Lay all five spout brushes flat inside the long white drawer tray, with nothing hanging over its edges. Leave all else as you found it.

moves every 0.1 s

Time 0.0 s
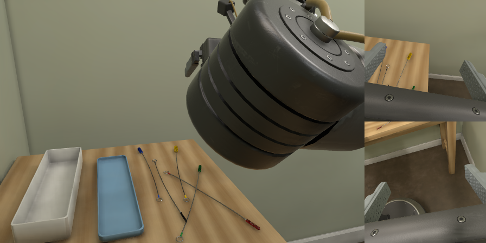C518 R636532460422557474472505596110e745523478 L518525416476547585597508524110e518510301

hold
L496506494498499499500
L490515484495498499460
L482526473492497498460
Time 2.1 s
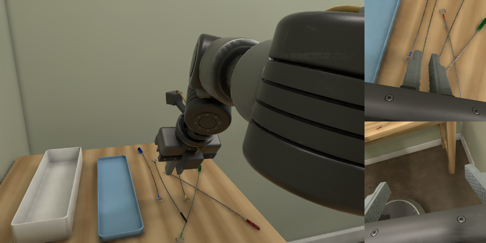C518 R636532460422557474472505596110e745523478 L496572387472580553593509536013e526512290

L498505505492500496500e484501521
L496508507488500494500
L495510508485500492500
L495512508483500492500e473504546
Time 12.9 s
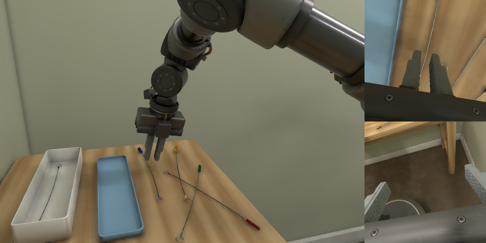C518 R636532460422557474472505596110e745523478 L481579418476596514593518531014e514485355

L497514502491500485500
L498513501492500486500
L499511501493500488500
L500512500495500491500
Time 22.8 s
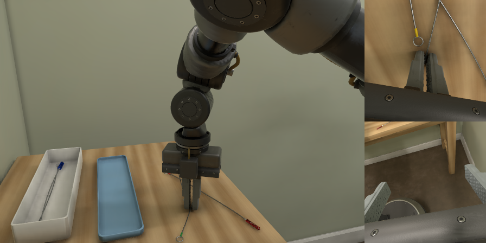C518 R636532460422557474472505596110e745523478 L506588378500600500598500481006e517485327

L500502500500500500497
hold
hold
hold
L500492500
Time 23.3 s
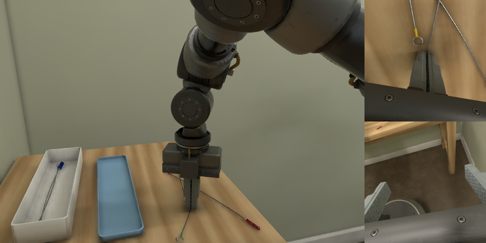C518 R636532460422557474472505596110e745523478 L506588378500600500598500481001e517485327

L500480500500499501500
L499464500500497505500
L498454500500495508500
L491448500500493511500
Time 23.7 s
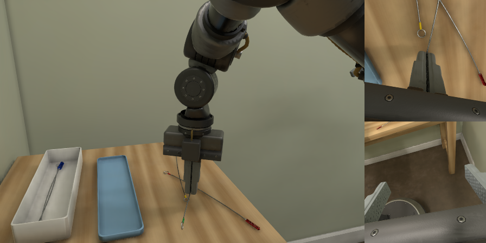C518 R636532460422557474472505596110e745523478 L505577378494600499599505484001e523477325

L480450501500491513500
L465458502500491514500
L453468502499491514500
L446479503499491514500
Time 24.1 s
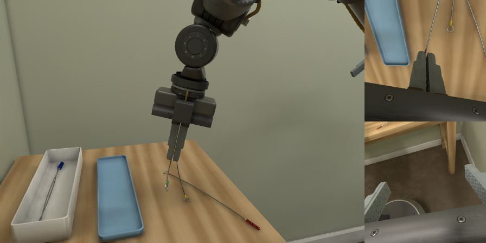C518 R636532460422557474472505596110e745523478 L496561378479598498598521495001e530467327

L442487503500490514500
L440493503500490514500
L439497502500490514500
L440500503500491514500
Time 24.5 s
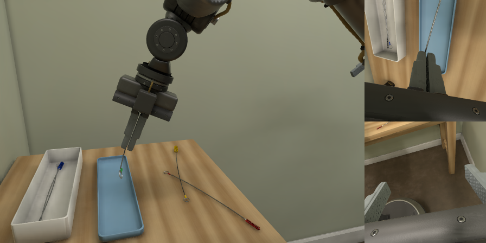C518 R636532460422557474472505596110e745523478 L471556379461592492591540508001e527468336

L440502503500491515500
L442502503499491514500
L445503502499492513500
L452502502500494510500
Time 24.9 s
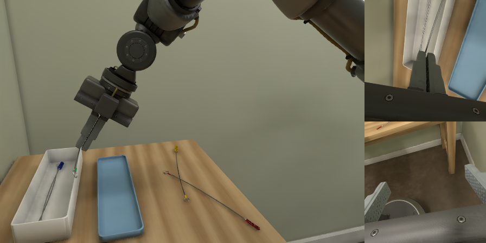C518 R636532460422557474472505596110e745523478 L451556380448584487583554517001e522474347

L459502501500497506500
L468501501500499503500
L475502501
L486501501
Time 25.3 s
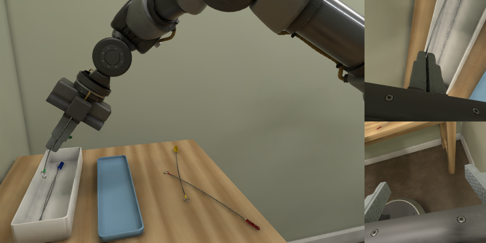C518 R636532460422557474472505596110e745523478 L435557381443580484578560520001e518479353

hold
hold
hold
L500500499
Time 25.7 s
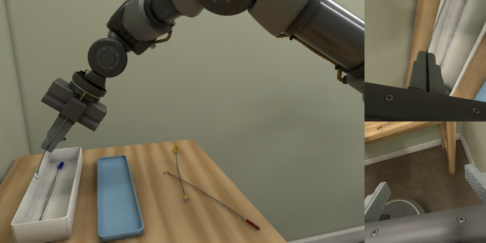C518 R636532460422557474472505596110e745523478 L433557381442580484578560520001e518480354

hold
hold
hold
hold
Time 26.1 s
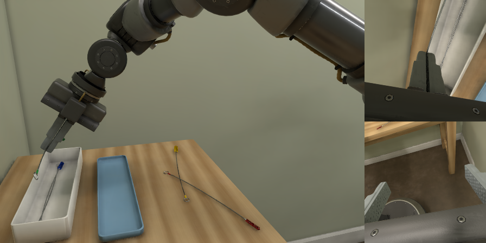C518 R636532460422557474472505596110e745523478 L433557381442580484578560520001e518480354

hold
hold
L500512500501500497500
L501525500502500494500
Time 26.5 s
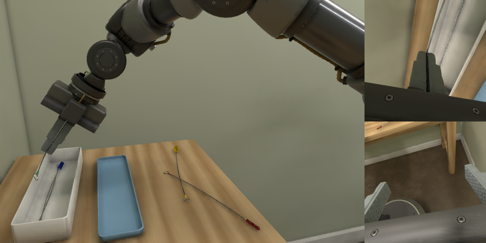C518 R636532460422557474472505596110e745523478 L433559381444582485579558521001e517480354

L500537499503500491500
L500541500503500490500
L500540499503500491500
L501535498502500494500
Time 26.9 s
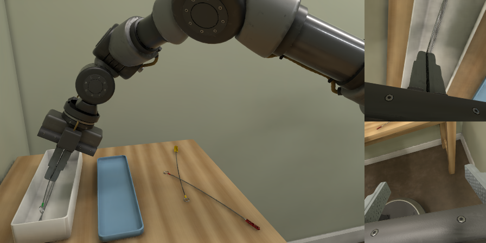C518 R636532461422557474472505596110e745523478 L433575380455588488585547523001e513489355

L502529497
L501523498500500499500
L501517499
L501513499500500500508
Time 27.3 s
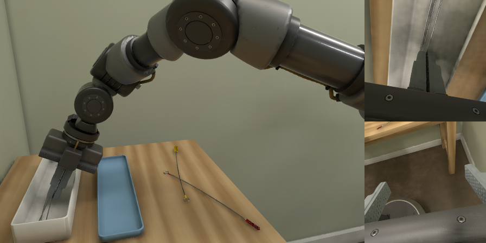C518 R636532460422557474472505596110e745523478 L434584379456589488586545523001e510494355

hold
L500502500
hold
hold
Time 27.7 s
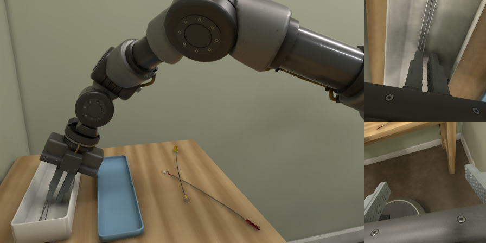C518 R636532460422557474472505596110e745523478 L434585379456589488586546523009e510495355

hold
hold
hold
L500499500
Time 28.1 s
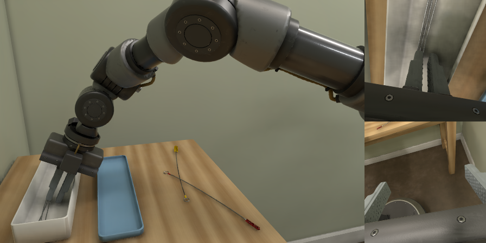C518 R636532460422557474472505596110e745523478 L434585379456589488586546523009e510495355

hold
hold
L503485501
L508471502
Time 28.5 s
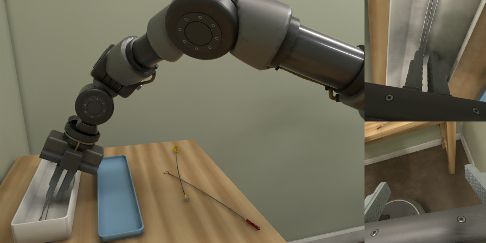C518 R636532461422557474472505596110e745523478 L434582380456589488586546523009e510494354

L515456503502499498500
L522453503504498496500
L532459503508497493500
L542471502512496490505
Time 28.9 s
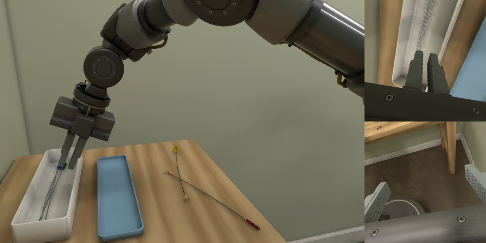C518 R636532461422557474472505596110e745523478 L444565381461592494588539529009e515483349

L550483501515495488500
L552491501515494487500
L553497502515494487500
L552501502515494487500
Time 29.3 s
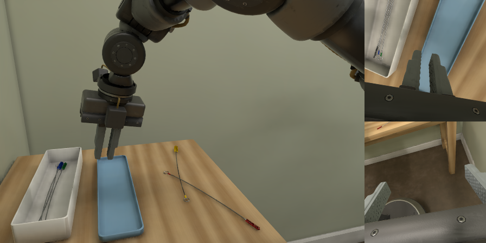C518 R636532460422557474471505596110e745523478 L461562382474596509589521540014e519481330

L554504502515494487500
L553506502515495487500
L553508502515495487500
L553509503516495487500
